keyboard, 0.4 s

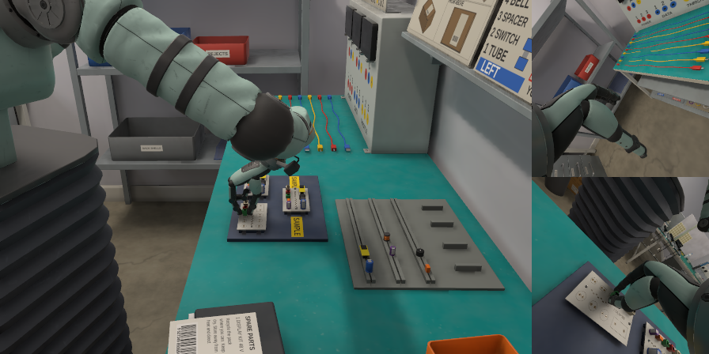R -52 478 871, -1 100 -1, -100 -1 5, 1, tips 13 30 104, 13 50 105, 6 37 59. L -356 255 1280, 0 100 0, -39 0 -92, 81, tips 13 10 103, 18 -89 104, 3 -89 105. Base. Camera 511, -1 42 91, 100 2 0

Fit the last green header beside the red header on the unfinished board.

R> f2 x1
